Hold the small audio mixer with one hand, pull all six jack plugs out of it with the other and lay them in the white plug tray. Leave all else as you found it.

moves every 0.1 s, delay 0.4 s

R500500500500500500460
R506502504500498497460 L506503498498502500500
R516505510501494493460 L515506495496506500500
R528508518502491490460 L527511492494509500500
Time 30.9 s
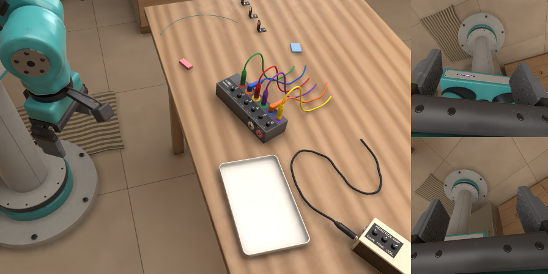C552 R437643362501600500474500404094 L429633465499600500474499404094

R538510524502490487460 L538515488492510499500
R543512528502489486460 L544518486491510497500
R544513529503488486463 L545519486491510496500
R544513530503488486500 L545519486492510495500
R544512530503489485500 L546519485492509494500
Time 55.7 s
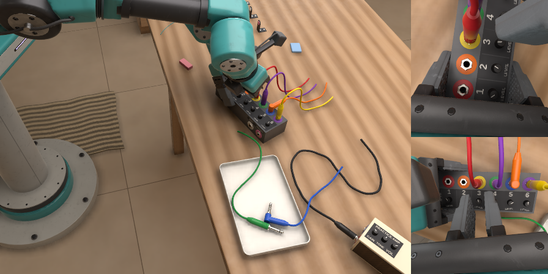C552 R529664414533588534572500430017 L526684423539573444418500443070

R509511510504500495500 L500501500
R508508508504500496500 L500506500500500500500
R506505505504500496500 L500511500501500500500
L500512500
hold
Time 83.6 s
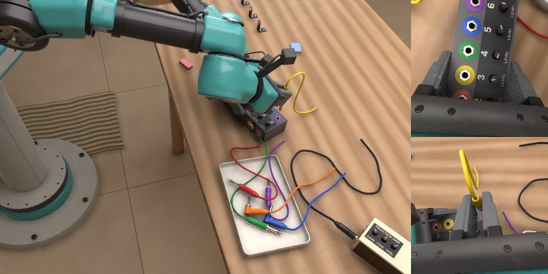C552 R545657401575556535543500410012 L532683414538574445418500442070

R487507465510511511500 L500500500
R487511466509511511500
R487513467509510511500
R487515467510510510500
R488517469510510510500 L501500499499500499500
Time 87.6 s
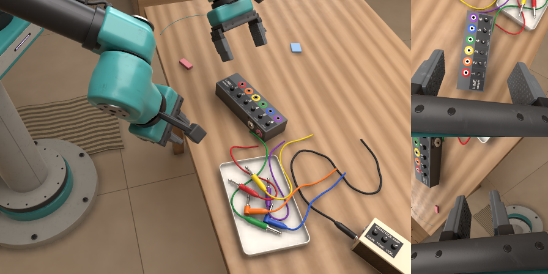C552 R487649368540587528467542416029 L524648425539573444418500442088

hold
hold
hold
hold
hold
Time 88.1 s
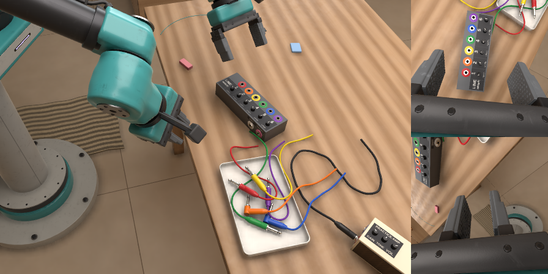C552 R487649368540587528467542416029 L524648425539573444418500442088

done
